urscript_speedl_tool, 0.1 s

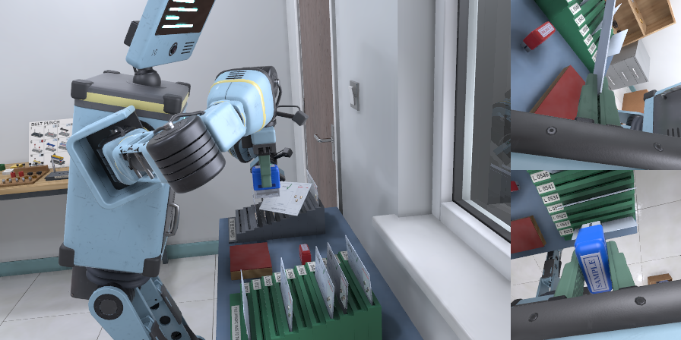R -3 312 1012, 0 100 2, 6 2 -100, 26. L 4 480 1422, 1 40 -92, -71 -64 -29, 0. Base. Camera 681, -2 27 96, 100 8 0

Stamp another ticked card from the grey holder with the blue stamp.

speedl(in_tool([-0.001, -0.024, 0.014, 0.00, 0.00, 0.00]), a=5) # right
rq_move(255) # right
speedl(in_tool([-0.073, 0.066, 0.113, -0.15, 0.45, -0.53]), a=5) # left
rq_move(254) # left
set_base([0.000, 0.000, 0.00])
